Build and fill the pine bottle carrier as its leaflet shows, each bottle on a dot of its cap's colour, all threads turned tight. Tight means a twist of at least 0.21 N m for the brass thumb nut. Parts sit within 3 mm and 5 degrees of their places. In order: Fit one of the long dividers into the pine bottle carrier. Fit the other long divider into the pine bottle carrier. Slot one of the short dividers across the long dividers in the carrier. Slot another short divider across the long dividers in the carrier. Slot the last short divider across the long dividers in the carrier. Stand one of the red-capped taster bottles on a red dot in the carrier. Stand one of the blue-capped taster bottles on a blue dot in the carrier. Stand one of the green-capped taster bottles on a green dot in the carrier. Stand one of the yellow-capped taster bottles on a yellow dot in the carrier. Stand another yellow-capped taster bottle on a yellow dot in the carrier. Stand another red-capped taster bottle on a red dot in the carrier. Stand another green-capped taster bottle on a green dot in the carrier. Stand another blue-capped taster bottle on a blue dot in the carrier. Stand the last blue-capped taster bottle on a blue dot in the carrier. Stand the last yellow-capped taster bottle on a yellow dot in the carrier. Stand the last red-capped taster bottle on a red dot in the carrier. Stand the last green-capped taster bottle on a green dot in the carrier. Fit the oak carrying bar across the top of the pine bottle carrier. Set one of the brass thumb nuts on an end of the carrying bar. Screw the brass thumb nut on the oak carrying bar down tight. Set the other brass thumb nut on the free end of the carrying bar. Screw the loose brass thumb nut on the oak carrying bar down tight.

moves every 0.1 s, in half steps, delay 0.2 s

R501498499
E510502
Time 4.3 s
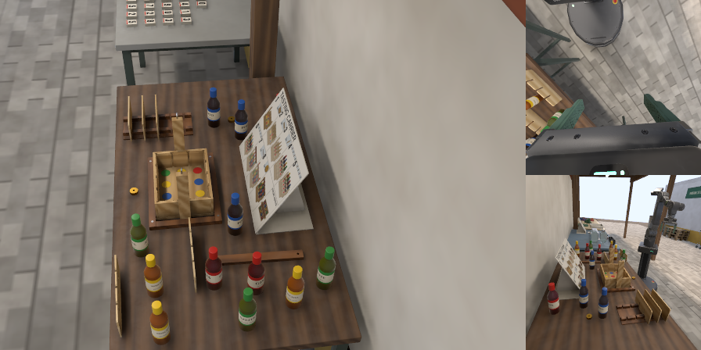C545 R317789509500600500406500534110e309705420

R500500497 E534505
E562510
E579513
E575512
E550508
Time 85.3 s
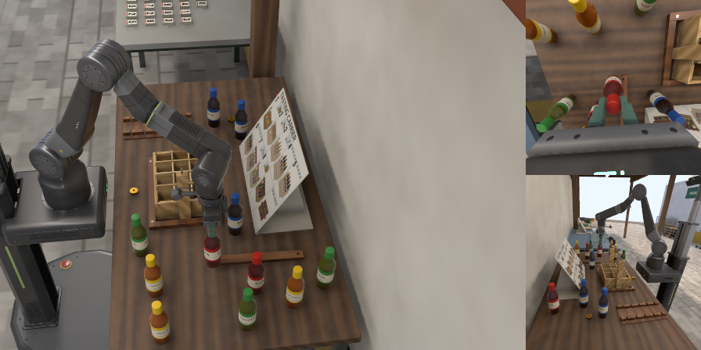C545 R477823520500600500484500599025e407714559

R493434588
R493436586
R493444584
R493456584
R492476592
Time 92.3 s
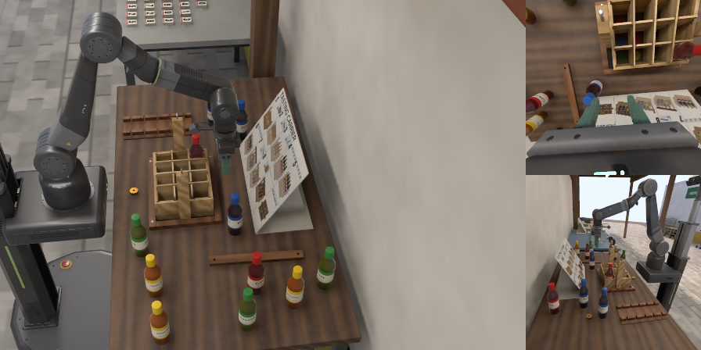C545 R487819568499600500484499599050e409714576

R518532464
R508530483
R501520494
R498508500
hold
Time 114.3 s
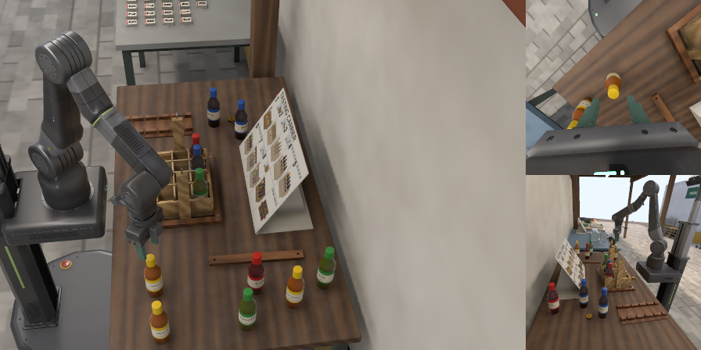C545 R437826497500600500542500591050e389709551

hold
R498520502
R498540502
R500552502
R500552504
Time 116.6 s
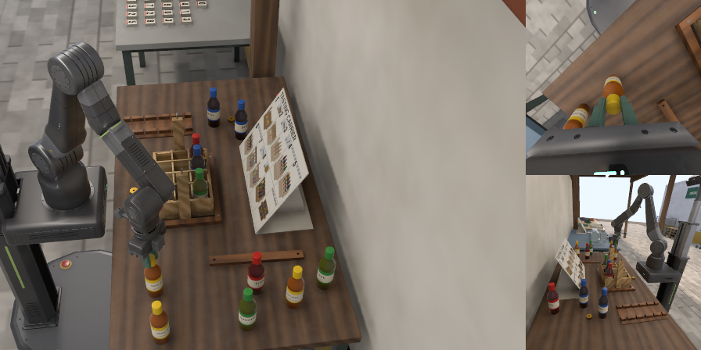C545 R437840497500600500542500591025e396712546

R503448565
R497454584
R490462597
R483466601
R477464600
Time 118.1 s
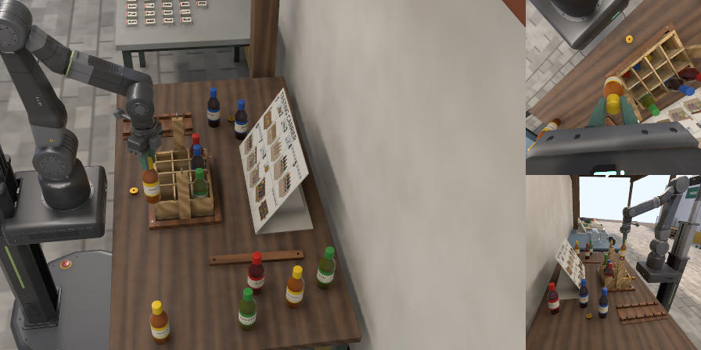C545 R429810566500600499543501591025e351702572

R573466574
R582470563
R585482551
R582496539
R568516527
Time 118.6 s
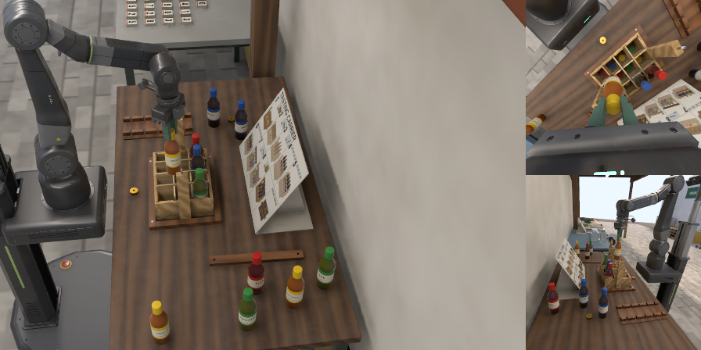C545 R448800589499600500542500591025e368702576

R548534517
R523548508
R506552501
R498538498
R496522498
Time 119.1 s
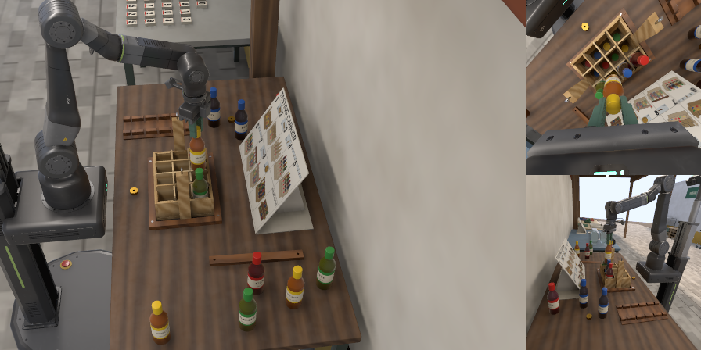C545 R461809595500600500542500591025e383705582

hold
R498500500
R498496500
hold
hold
hold
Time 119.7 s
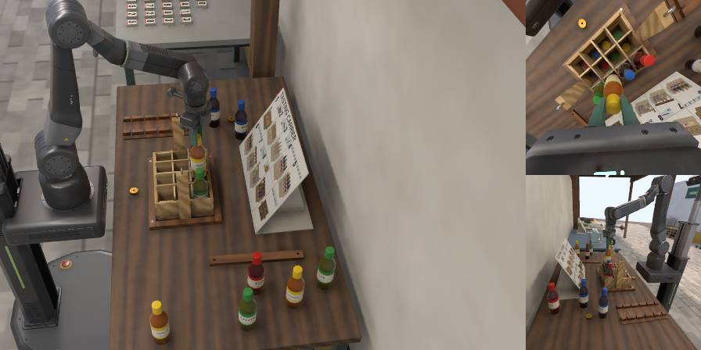C545 R461814595500600500542500591025e384706583

R498498498
hold
hold
R496496498
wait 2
R500502500
R500508500
R498514500
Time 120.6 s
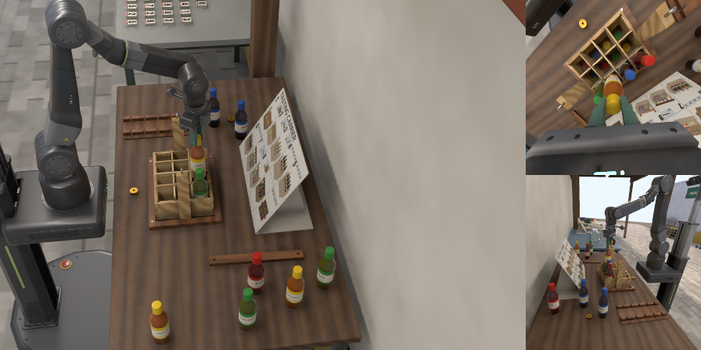C545 R461814594500600500542500591025e384706583

R498520500
R498532500
R498542500
R498552500
R498560498
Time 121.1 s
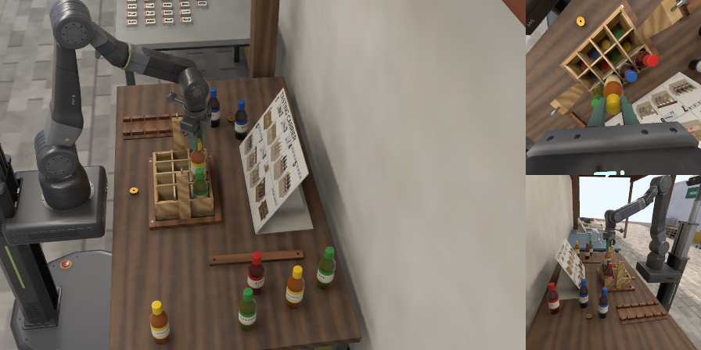C545 R461821595500600500542500591025e389707584

R498556498
R498544500
R498528500
R496514500
R496504498
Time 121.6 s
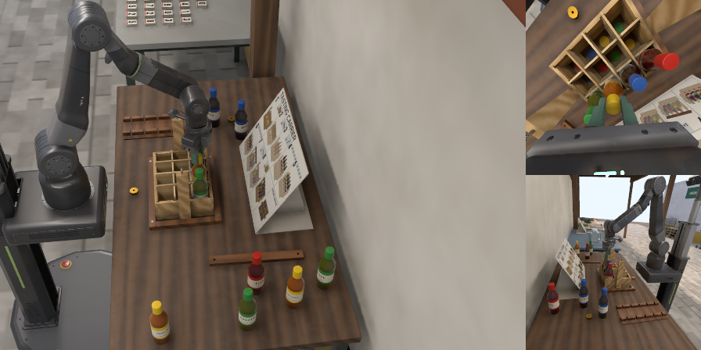C545 R461836595500600500542500591025e398711588

hold
R498498500
hold
R498500500500500500525
hold
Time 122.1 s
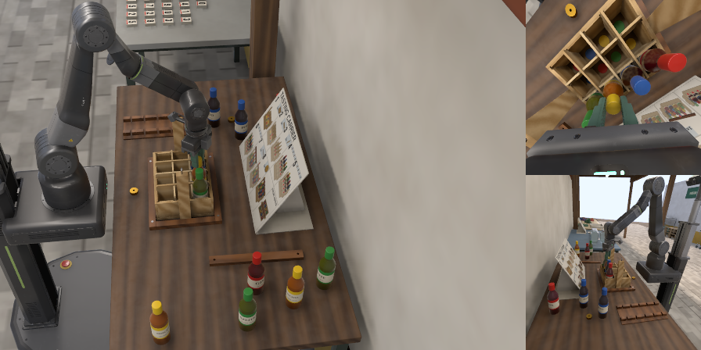C545 R461838594500600500543500591025e398711588

hold
hold
hold
hold
R498494500
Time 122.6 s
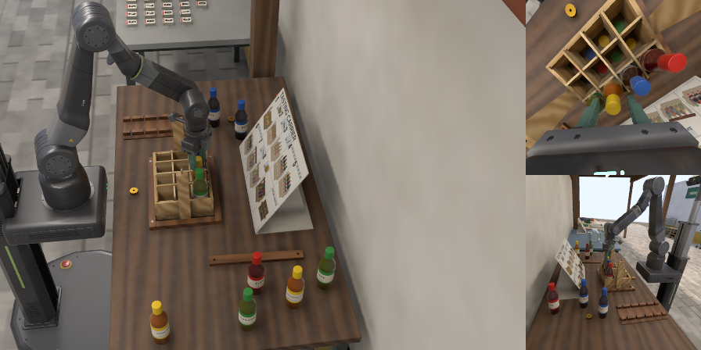C545 R461838594500600500543500591050e399711588

R498474500
R498450496
R496430481
R495418467
R495416455
R492426445
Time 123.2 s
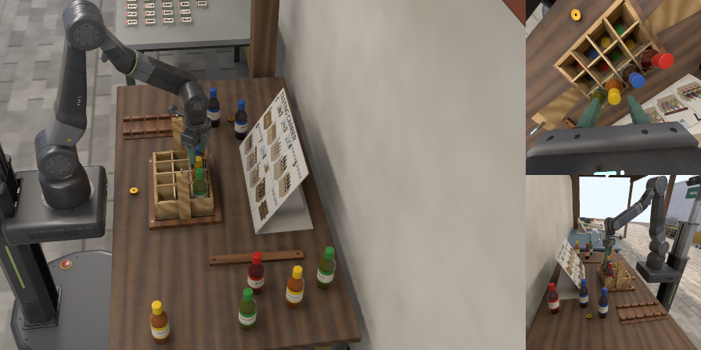C545 R461828593500600500543500591050e392708585

R491452429
R489478414
R488492402
R487498392
R488502388
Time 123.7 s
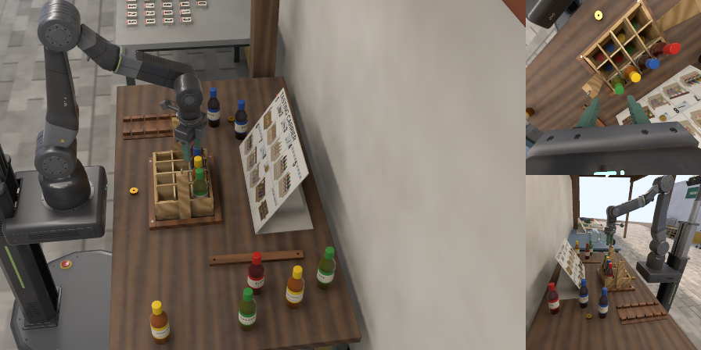C545 R459812573500600501542499591050e380704576

R488504388
R488506388
R488508388
R487510390
R487510390
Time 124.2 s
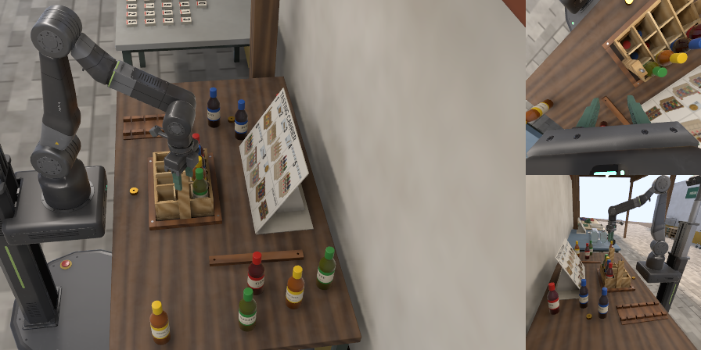C545 R455812542500600501543499591050e383705568

R488510388
R488508388
R488510388
R487510390
R487508390
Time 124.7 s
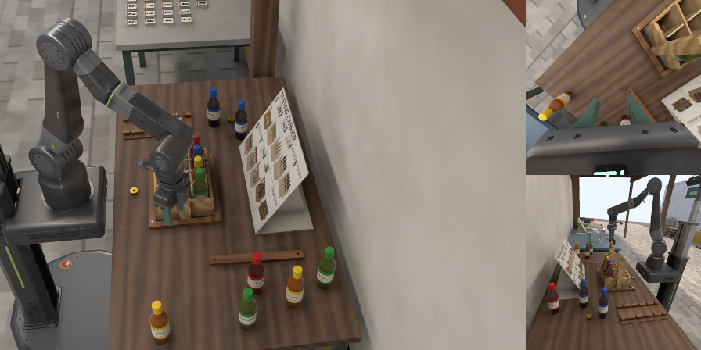C545 R452815514500600501543499591050e388707560

R487508390
R487510390
R487510390
R487508394
R488510404
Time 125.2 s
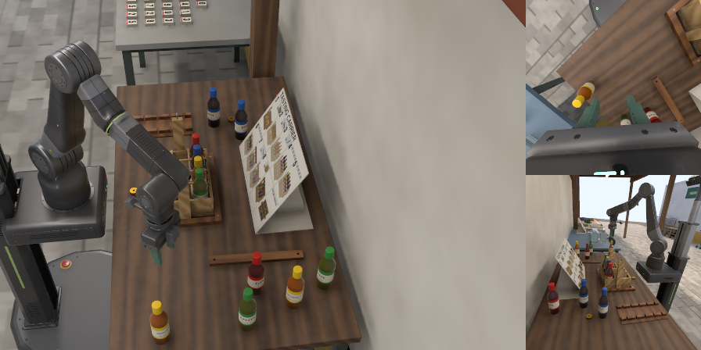C545 R449818480500600501542499591050e397715540

R491524429
R495536453
R497532476
R497520494498500500500
R498508502
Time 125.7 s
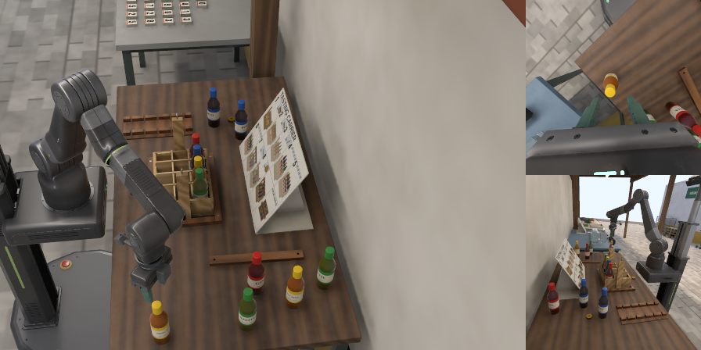C545 R447824460500600501542499591050e402722528

hold
R500500502
hold
hold
R498498502
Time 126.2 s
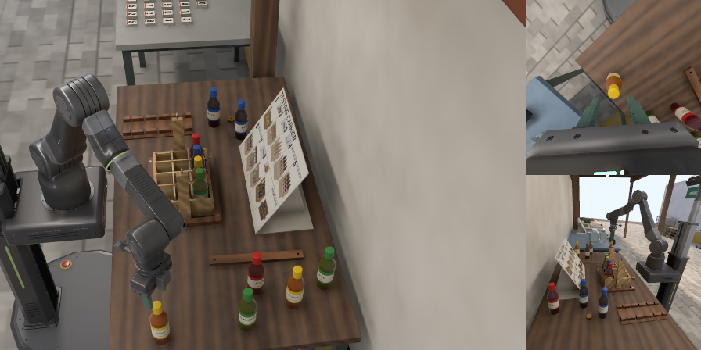C545 R447826459500600500542500591050e403723527

R498498504
hold
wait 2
R498516504
R498536504
R498546502
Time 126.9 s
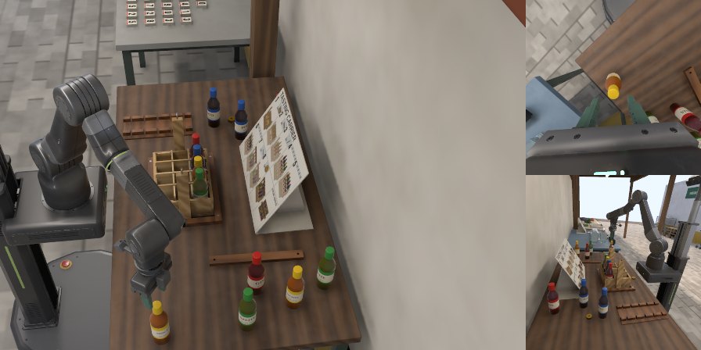C545 R446827459500600500542500591050e403723527

R498546502
R498534504
R498520502
R498508502
hold
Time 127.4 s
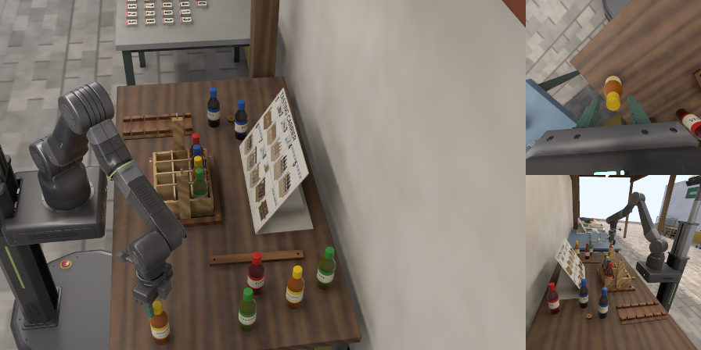C545 R446838460500600500542500591050e406726524

hold
R500498502498500500460
R500498502498500500460
R498498502500500500460
R498498502500500500460
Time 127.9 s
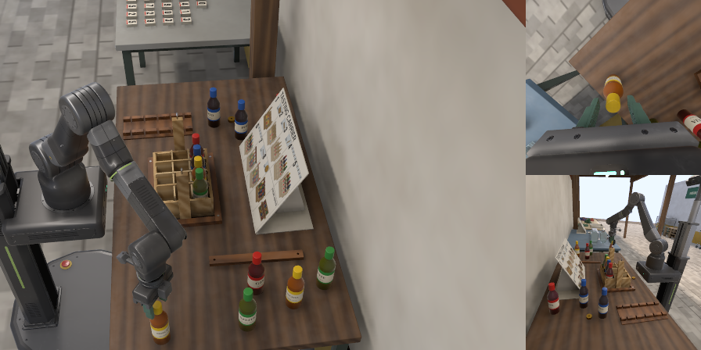C545 R446839460500600499542501591050e406726524

R498500502500500500475
hold
R500488504
R499466510
R497448528
R495446552500502498500
